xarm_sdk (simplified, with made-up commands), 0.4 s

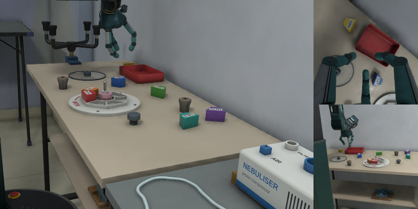R 331 287 106, 23 28 -93, 68 -73 -5, 54, tips 0 -36 153, 30 17 152, -30 18 152. Base. Camera 666 -1003 338, -14 94 -31, 98 16 5
arm.set_servo_cartesian([331.0, 286.5, 105.6, -177.0, -21.1, 41.9])
arm.set_gripper_position(310)
arm.move_thumb(0.0, -35.7, 152.7)
arm.move_index(30.3, 17.5, 152.4)
arm.move_middle(-30.4, 17.6, 152.4)
base.move(0.0, 0.0, 0.0)

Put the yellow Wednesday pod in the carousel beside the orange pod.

arm.set_servo_cartesian([332.7, 399.0, 103.4, -188.3, -23.0, 65.8])
arm.set_gripper_position(311)
arm.move_thumb(0.0, -35.8, 152.7)
arm.move_index(30.4, 17.4, 152.3)
arm.move_middle(-30.6, 17.5, 152.3)
base.move(-0.1, 0.0, 0.0)
